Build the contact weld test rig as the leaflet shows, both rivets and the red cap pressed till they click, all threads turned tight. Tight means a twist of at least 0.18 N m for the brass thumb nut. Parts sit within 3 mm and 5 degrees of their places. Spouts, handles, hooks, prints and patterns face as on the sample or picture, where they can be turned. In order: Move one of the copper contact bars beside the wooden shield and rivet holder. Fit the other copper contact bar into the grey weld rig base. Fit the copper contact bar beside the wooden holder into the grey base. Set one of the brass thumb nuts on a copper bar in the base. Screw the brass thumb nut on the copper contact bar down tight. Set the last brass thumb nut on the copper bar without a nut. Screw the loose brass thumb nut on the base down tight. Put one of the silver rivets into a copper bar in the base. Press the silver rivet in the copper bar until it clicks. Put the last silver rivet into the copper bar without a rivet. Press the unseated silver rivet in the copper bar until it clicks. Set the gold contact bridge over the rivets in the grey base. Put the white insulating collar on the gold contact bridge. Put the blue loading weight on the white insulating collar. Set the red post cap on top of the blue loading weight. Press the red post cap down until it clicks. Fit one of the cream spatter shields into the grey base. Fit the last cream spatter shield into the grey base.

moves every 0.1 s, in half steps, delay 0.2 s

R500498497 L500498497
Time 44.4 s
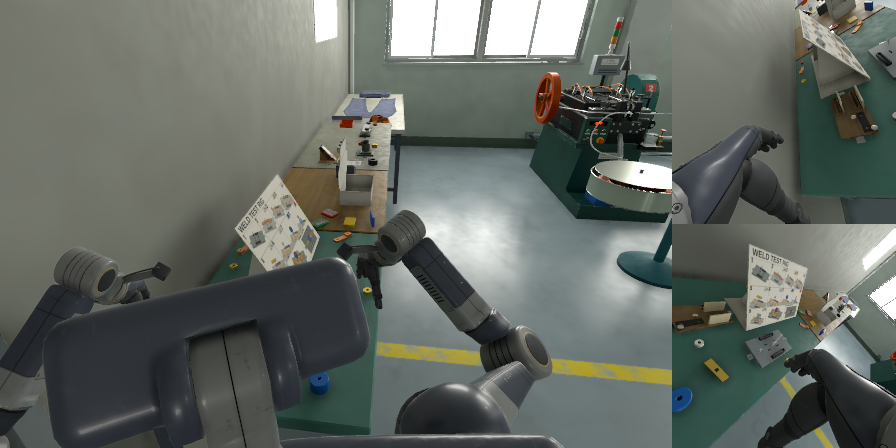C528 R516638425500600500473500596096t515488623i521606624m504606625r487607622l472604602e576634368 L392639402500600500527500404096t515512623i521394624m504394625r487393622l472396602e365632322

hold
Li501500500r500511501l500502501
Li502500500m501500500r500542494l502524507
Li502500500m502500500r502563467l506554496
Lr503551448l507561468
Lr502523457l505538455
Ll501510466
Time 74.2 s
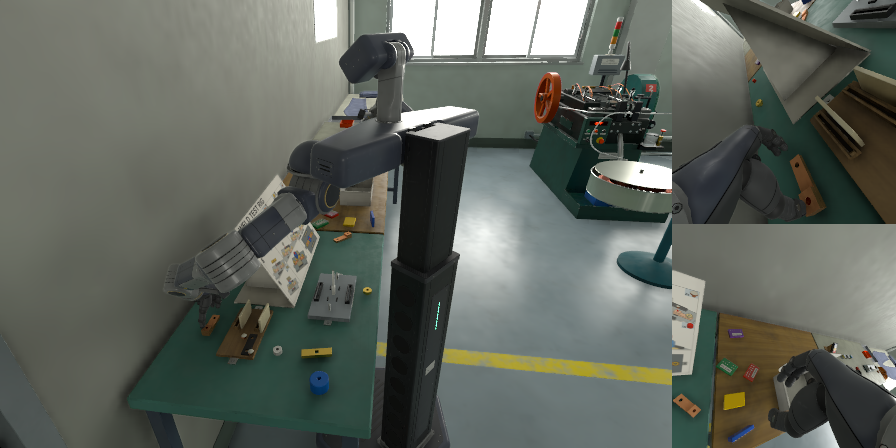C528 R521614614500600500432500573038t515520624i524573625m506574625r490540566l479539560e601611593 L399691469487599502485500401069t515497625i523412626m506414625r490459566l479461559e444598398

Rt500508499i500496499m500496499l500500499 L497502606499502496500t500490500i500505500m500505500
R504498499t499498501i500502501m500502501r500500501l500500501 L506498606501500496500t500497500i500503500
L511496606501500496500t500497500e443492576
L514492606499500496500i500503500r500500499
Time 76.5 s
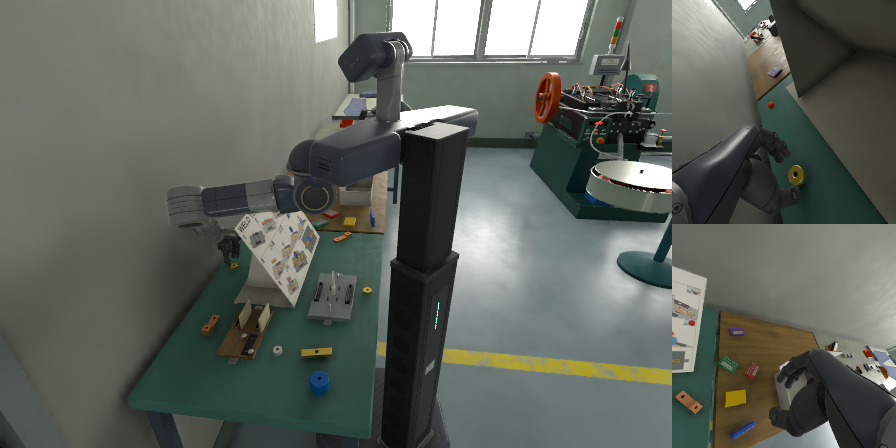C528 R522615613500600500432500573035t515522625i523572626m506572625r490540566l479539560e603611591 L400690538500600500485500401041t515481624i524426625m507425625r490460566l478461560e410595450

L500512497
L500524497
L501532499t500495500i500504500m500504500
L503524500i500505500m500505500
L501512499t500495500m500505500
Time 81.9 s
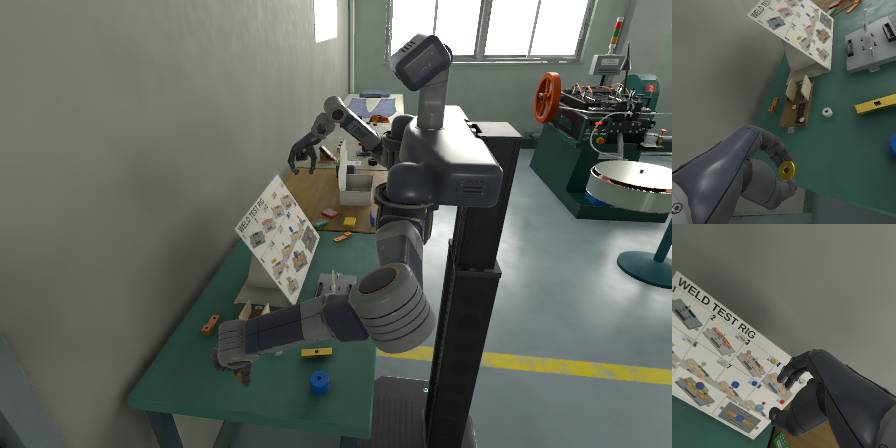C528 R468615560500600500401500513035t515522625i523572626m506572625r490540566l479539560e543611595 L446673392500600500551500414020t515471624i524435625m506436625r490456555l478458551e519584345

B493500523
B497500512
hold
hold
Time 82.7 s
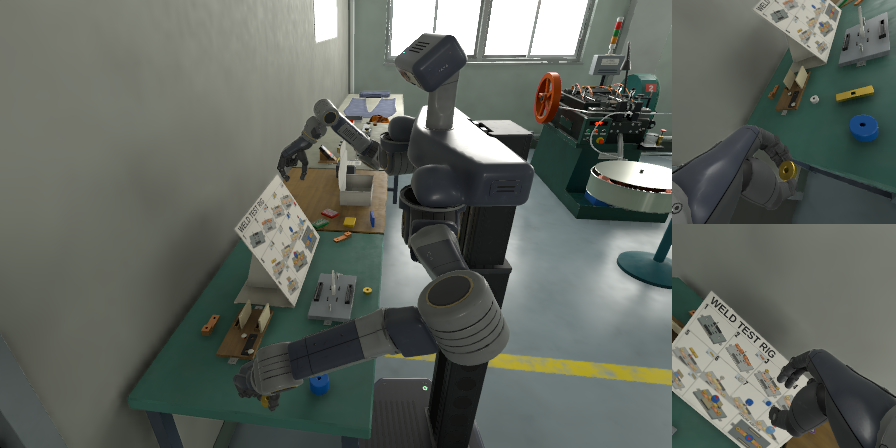C528 R462615549500600500400500502035t515522625i523572626m506572625r490540566l479539560e534611591 L459673379500600500560500420020t515471624i524435625m506436625r490456555l478458551e538584341

hold
hold
R510500507500504500500 L503500506
R520504517500508500500 L504504513
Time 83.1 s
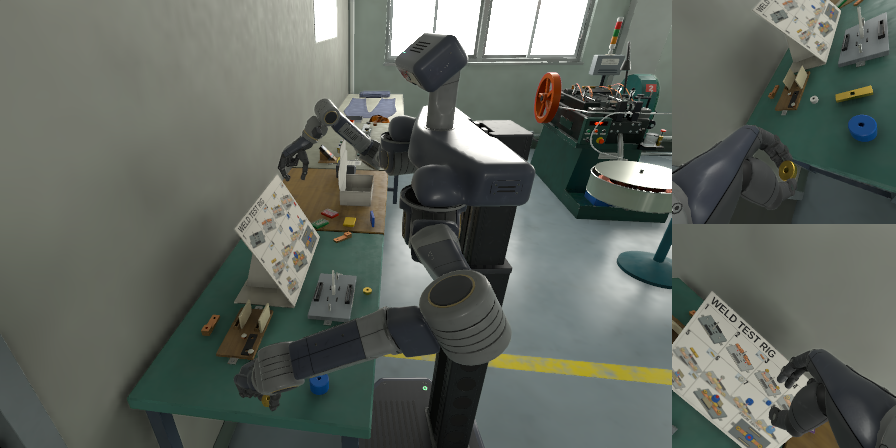C528 R463615549500600500400500502035t515522625i523572626m506572625r490540566l479539560e534611591 L460673379500600500561500420020t515471624i524435625m506436625r490456555l478458551e538583341

R534518531501514501500e547512501 L505508521500502500500
R544534540501520501500e575510500 L506512531
R549552542501528499500e585522496 L506516542500504500500
R549566539501534499500e576542482 L506520551
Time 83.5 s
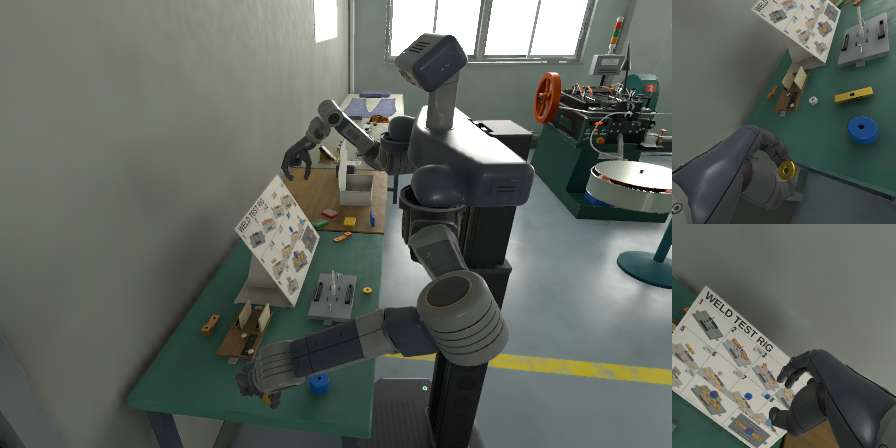C528 R466617552500600500400500508035t515522625i523572626m506572625r490540566l479539560e539613592 L460674381500600500560500420020t515471624i524435625m506436625r490456555l478458551e537584341

R540578531503534500500e565554471 L506524559500504500500
R531586522504534499500 L508526564500504500500
R526592517506534497500 L508526561500504500500
R521588510504534499500 L508522552500504500500
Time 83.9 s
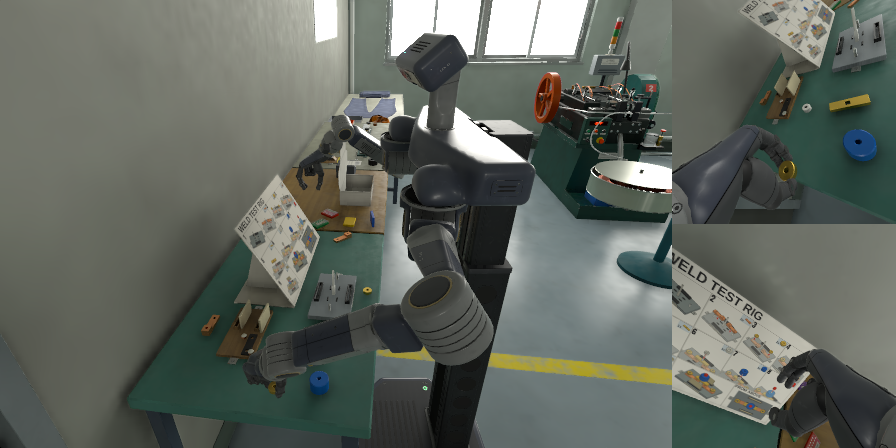C528 R476631561501600502405500531035t515522625i523572626m506572625r490540566l479539560e557621588 L461678392500600500558500419020t515471624i524435625m506436625r490456555l478458551e531584342

R517566508503524500500e528532469 L506512534e469498509
R514540508503514500500 L503504514e484494504
R511528508501510499500 L502502507e493498502
R511528508501510499500 L504502507e492500503
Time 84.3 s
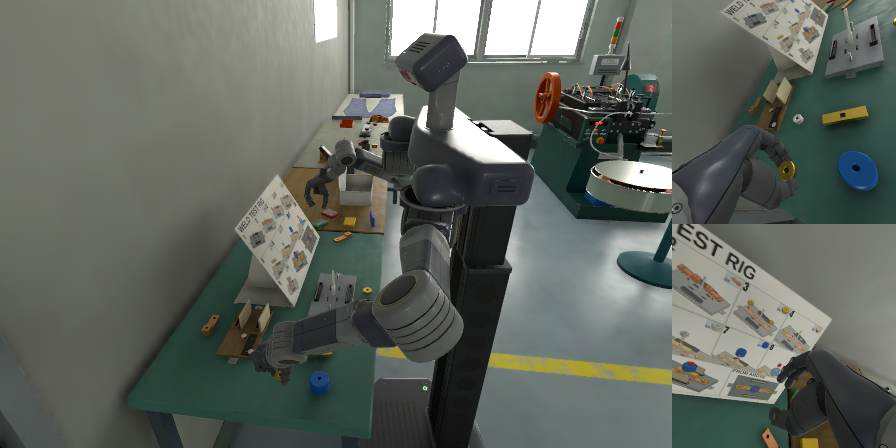C528 R480649563502600504415500552035t515522625i523572626m506572625r490540566l479539560e565633580 L462683403501600500556499417020t515471624i524435625m506436625r490456555l478458551e523585344

R509528508503510500500e516492501 L503502508
R507528507503510500500e519422546 L502502507500502503500
R520540520501514499500e524350573 L503502506
R537560536500522497500e519336561 L503500506500500500500
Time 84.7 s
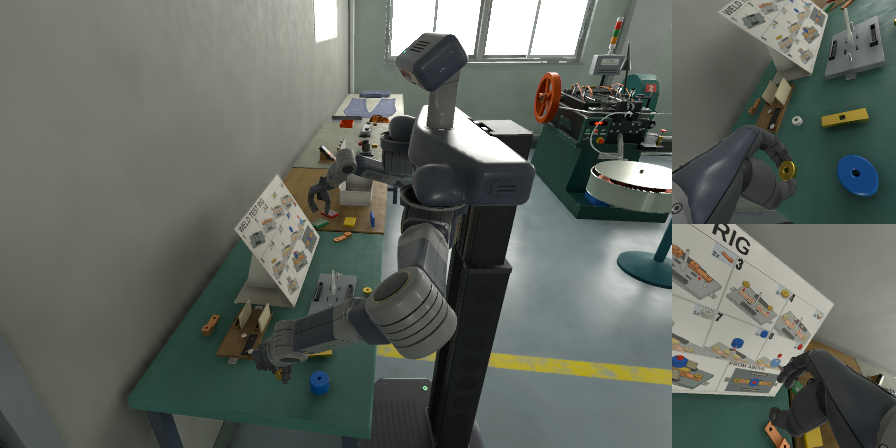C528 R482656565503600505419500559035t515522625i523572626m506572625r490540566l479539560e569633577 L462684405501600500556500417020t515471624i524435625m506436625r490456555l478458551e521584344

R549570547501526499500e512364537 L503500506
R553568554500524500500e502394516
R554562556500522500500e499418507
R554558556500520500500e499438504
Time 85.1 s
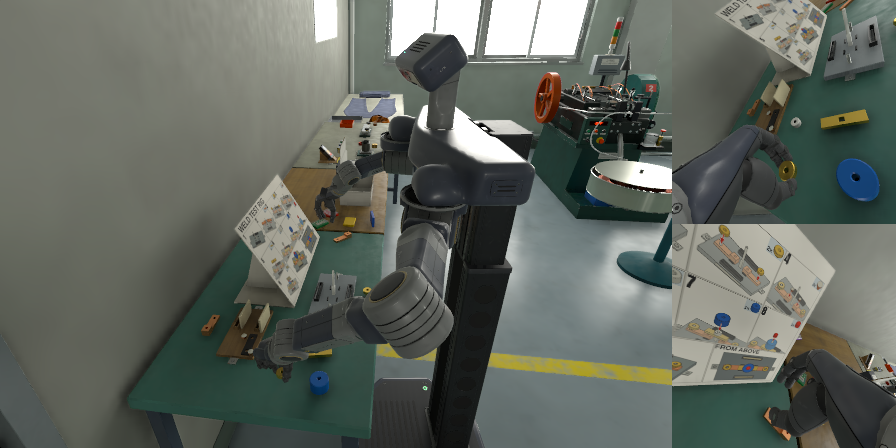C528 R489668572505600506428500570035t515522625i523572626m506572625r490540566l479539560e573602590 L462685406500600500555500417020t515471624i524435625m506436625r490456555l478458551e520584344

R549554550500516500500e493462502
R539546541501512499500e494482503
R524538527501508499500e497504503
R514530514e499514501
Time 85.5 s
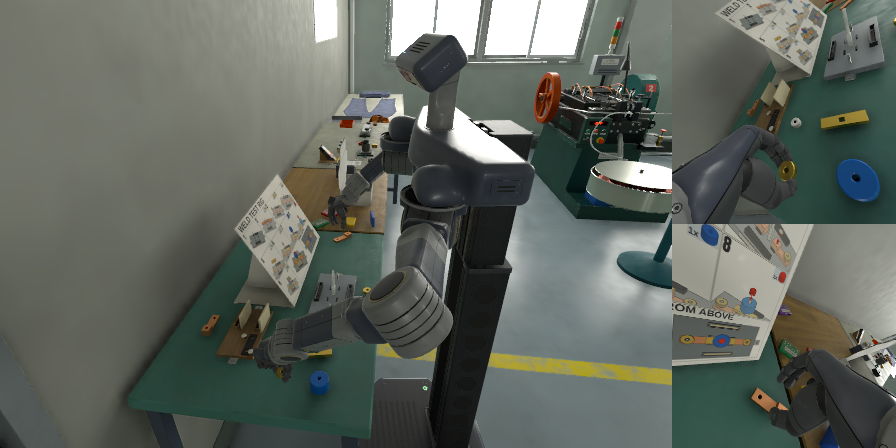C528 R500681584506600505439500580035t515522625i523572626m506572625r490540566l479539560e573588591 L462685406500600500555500417020t515471624i524435625m506436625r490456555l478458551e520584344

R509522506500502500500e493512502
R504512501e487500504
Re489496503
R500500500
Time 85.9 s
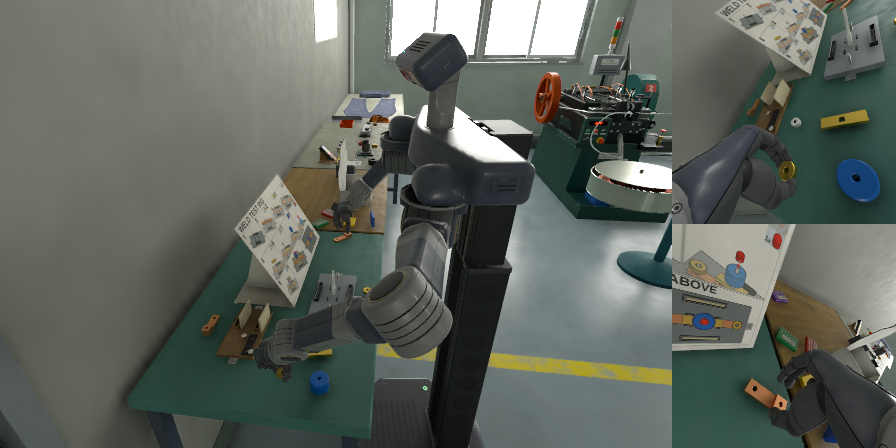C528 R504688588507600505443500582035t515522625i523572626m506572625r490540566l479539560e572590591 L462685406500600500555500417020t515471624i524435625m506436625r490456555l478458551e520585344

hold
hold
hold
R500504500
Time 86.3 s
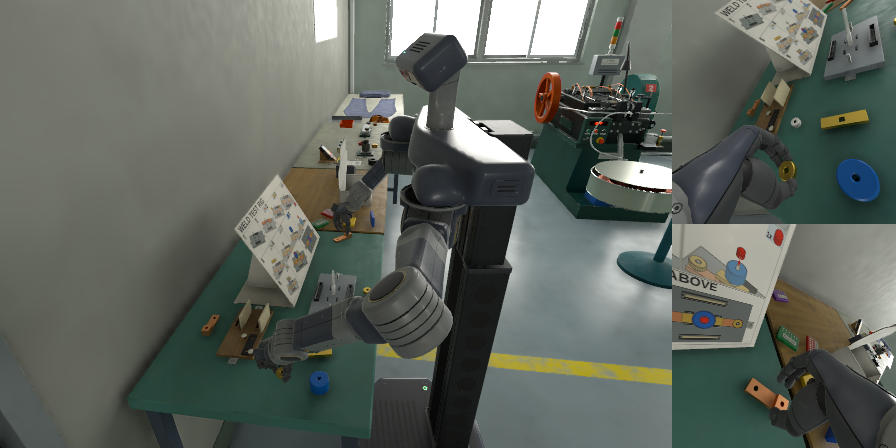C528 R503689588507600505443500582035t515522625i523572626m506572625r490540566l479539560e571589591 L462685406500600500555500417020t515471624i524435625m506436625r490456555l478458551e520584344

R499512499
R499528499
R501542499t500505500i500495500m500496500e493536502
R503536500t500506500i500494500m500495500
R503520500t500506500i500494500m500495500
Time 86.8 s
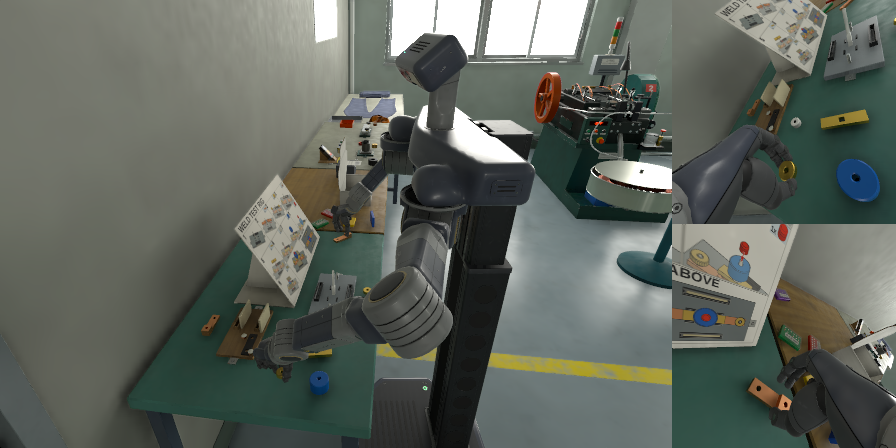C528 R503692588507600505443500582035t515522625i523572626m506572625r490540566l479539560e570593592 L462685406500600500555500417020t515471624i524435625m506436625r490456555l478458551e520584344

Rt500505500i500494500m500495500
R503506497t500500499i500495500m500495500
Rt500499500i500493500m500495500
Ri500492499m500499500
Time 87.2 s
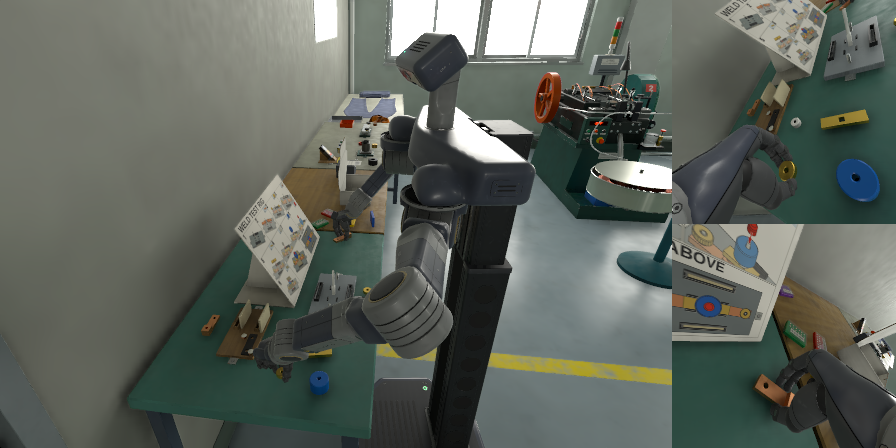C528 R503697589507600506443499582023t515528625i523567626m506566625r490540566l479539560e570597591 L462685406500600500555500417020t515471624i524435625m506436625r490456555l478458551e520584344

Ri500492499m500501500
hold
Rt501510497i499495498m500495498r500500499l500500499
Rt502518495i499491497m500491497r500500497l501500497
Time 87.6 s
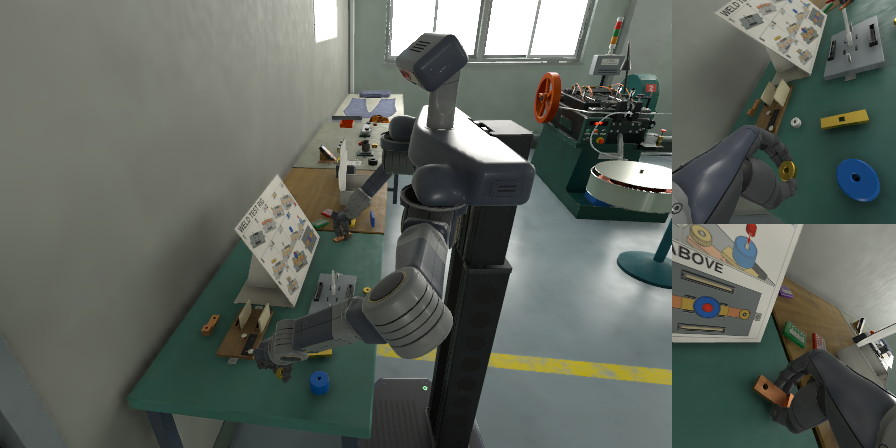C528 R503697589506600506443498582022t515526625i524562626m506563626r490540566l479539560e570597591 L462685406500600500555500417020t515471624i524435625m506436625r490456555l478458551e520585344

Rt503524493i498488496m500489496
R504500496t502522493i498487496r500500497l501501497
R504492496r500500497l501500497
R497480494499498499500r500500497l500500498
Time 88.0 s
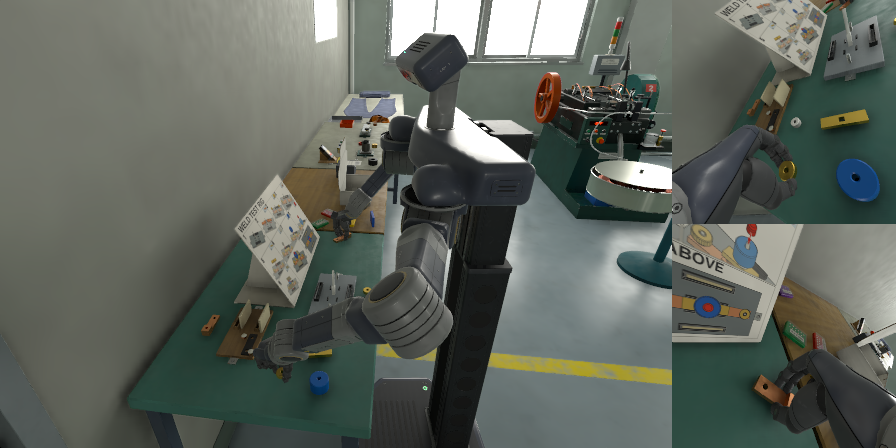C528 R503697589506600506443499582018t515529624i524562626m506562625r490540564l479539558e570597591 L462685406500600500555500417020t515471624i524435625m506436625r490456555l478458551e520584344

R489468492500496500500m499490496r500500497l500500498
R479462482500492500500
R470456474500490500500r500501497l500501498e469470512
R463450464500488500500e461468512 Le500498500
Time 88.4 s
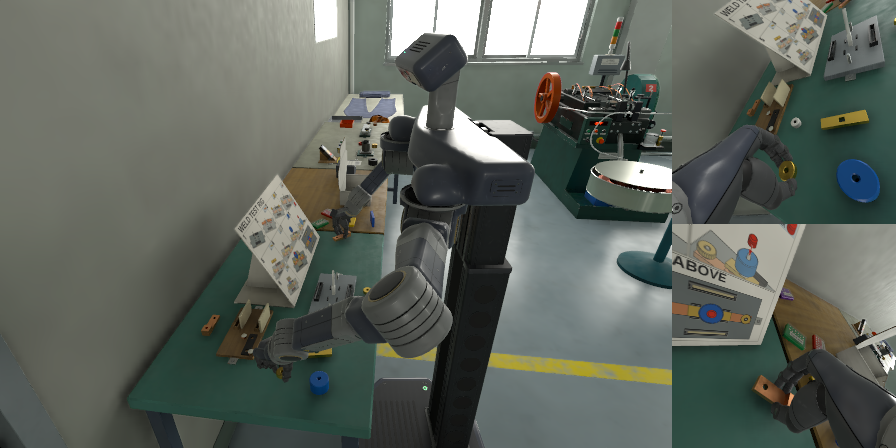C528 R502693588507600505442500581017t515529624i524561626m507562625r490540561l479540555e569594592 L462685406500600500555500417020t515471624i524435625m506436625r490456555l478458551e520584344

R456448457500486500500e456472510
R450446448500484500500t503521493r500501498l500501498e446476509
R447444440500484500500e439482508
R447446431499486501500e431486505 Lt503480494i498511497
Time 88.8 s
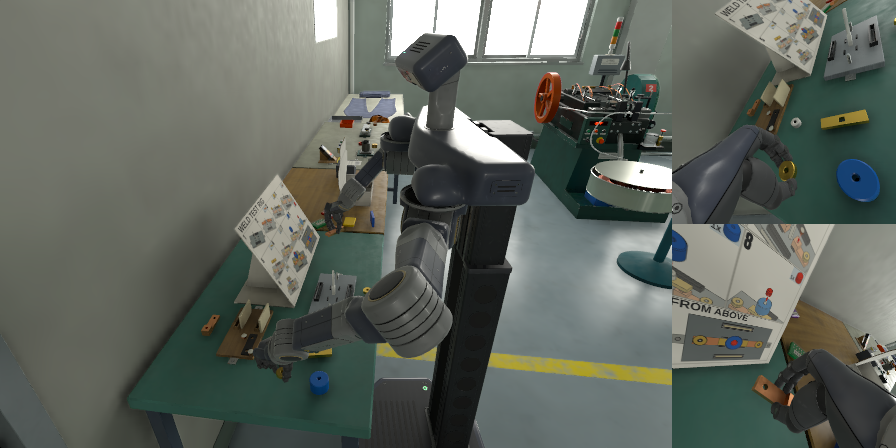C528 R493683580507600506434500575017t515529624i524561626m506561625r490541558l478541553e561588594 L462684406500600500555500417020t515471624i524435625m506436625r490456555l478458551e520584344

R448448424499486501500r499502499e422490502
R448454419500486500500e409500498
R451460416500486500500e404506493
R456468410500488500500e397512486
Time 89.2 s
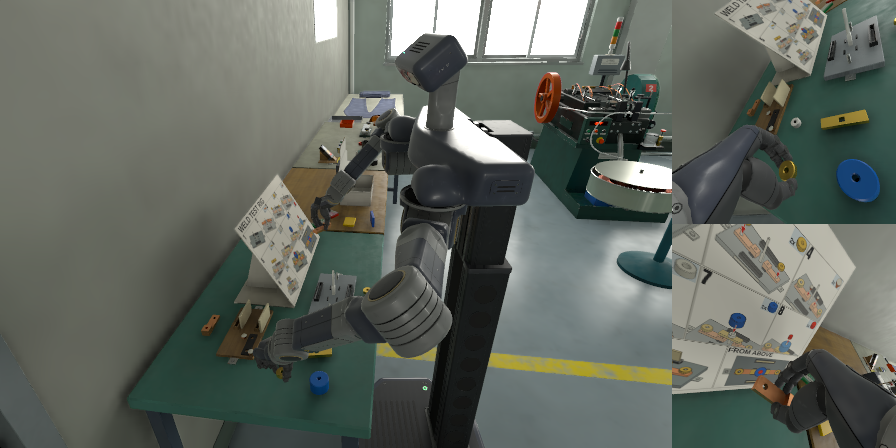C528 R481672565505600506426500568017t515529624i524561626m506561625r490542556l478542551e547584595 L462685406500600500555500417020t516471624i523435625m506436625r490456555l478458551e520584345

R459474407500488500500e392518476
R463480403500490500500e391524466
R469486400500490500500e391530455
R477494397500490500500e392530442 Lt500480494i499512496m500508497
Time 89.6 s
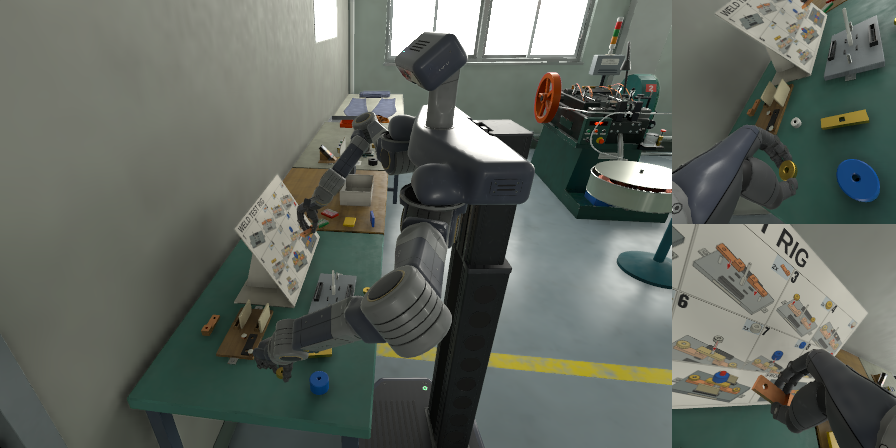C528 R471664546505600507420500560017t515529624i524561626m506561625r490543556l478542551e524587592 L462685406500600500555500417020t516471624i523435625m506436625r490456555l478458551e520584345

R483500397499490501500e400530433
R492508397499490501500e409534425
R500514397500490500500e415536418
R510520398500488500500e427538412
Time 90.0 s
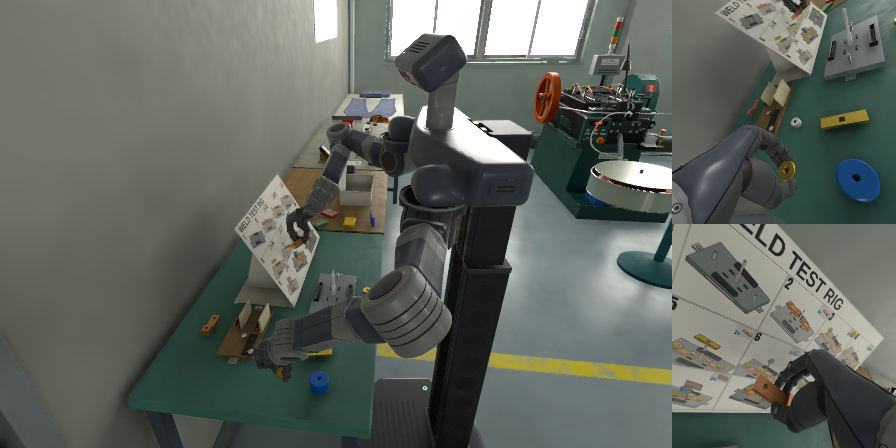C528 R465663524505600507416500554017t515529624i524561626m506561625r490543556l478542551e501593580 L462685406500600500555500417020t515471624i524436625m507436625r490456555l478458551e520584344

R521526401499488501500e439542410
R534532408499486501500e451540413
R546536413500482500500e461538414
R558536426500478500500e474538421
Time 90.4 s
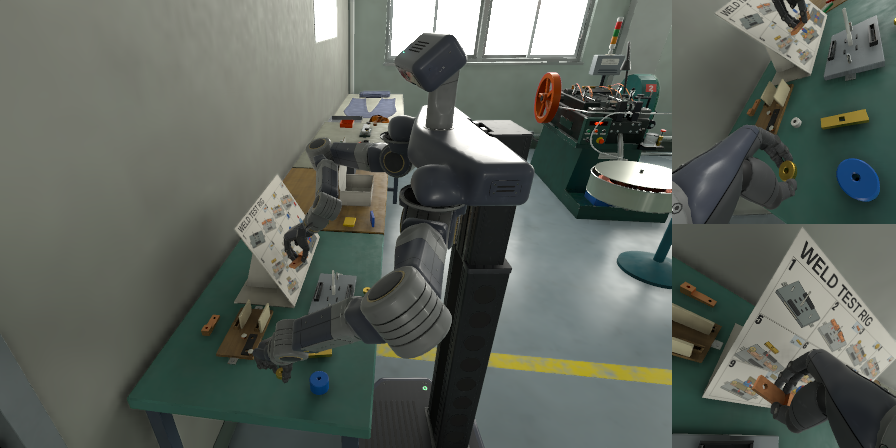C528 R466668501504600508411500547017t515529624i524561626m506561625r490543556l478542551e484602561 L462685406500600500555500417020t514471624i524436625m507436625r490456555l478458551e520584345

R567538440499476499500e485536429 Lt503480494m499509497
R569532458497476500500e492530448
R563526475499476501500e495522462
R552520489500480500500
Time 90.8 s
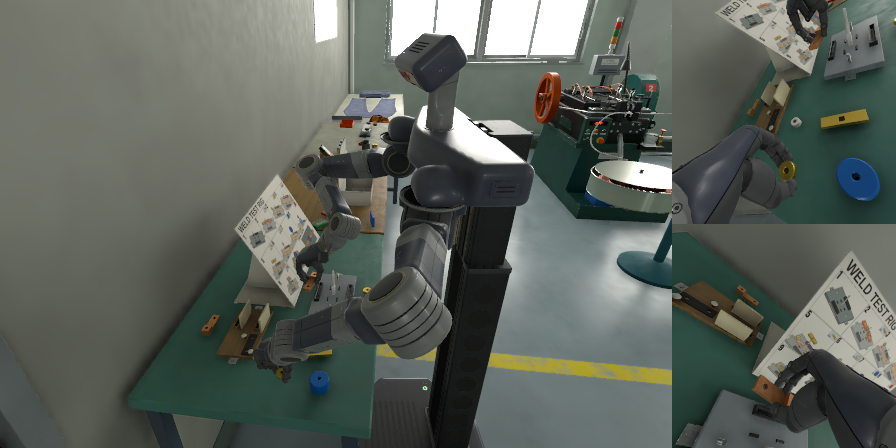C528 R478676484503600509405500532017t515529624i524561626m506561625r490543556l478542551e478611543 L462685406500600500555500417020t515471624i524436625m506436625r490456555l478458551e520584344

R538516498499484499500
R524516501499490499500
R511514503500496500500
R504510501
